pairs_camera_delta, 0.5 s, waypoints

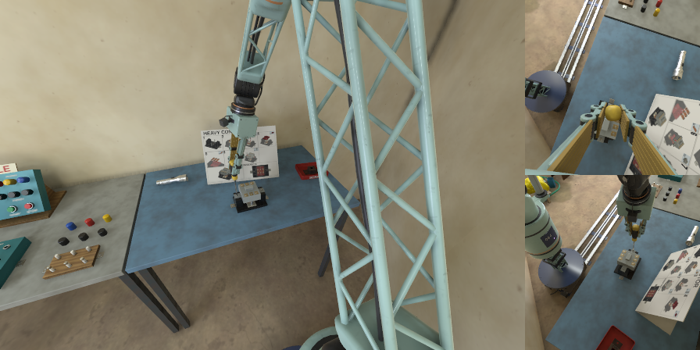R -122 -36 836, -21 82 54, -47 -57 68, 31. Base. Head -20 38. Camera 725, 0 -79 -61

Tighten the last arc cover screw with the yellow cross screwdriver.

position x=-2 y=+2 z=+0 rotation rx=-1.2 ry=+34.6 rz=+26.6 grip=-31 | base forward=+0 left=+0 turn_left=+0.0
